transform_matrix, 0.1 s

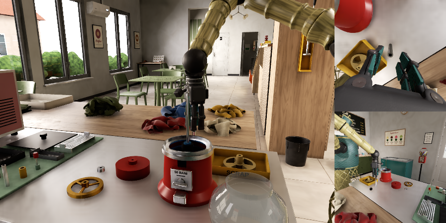R 626 -334 150, -1 0 -100, 6 -100 0, 44. Base. Camera 903 513 415, -19 -95 -24, -98 20 -2
matrix: 0.998 0.062 -0.008 0.626 0.062 -0.998 0.002 -0.334 -0.008 -0.003 -1.000 0.150; gripper: 0.044
base: 0.000 0.000 0.000

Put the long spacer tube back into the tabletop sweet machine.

matrix: 0.998 0.062 -0.008 0.627 0.062 -0.998 0.002 -0.334 -0.007 -0.003 -1.000 0.145
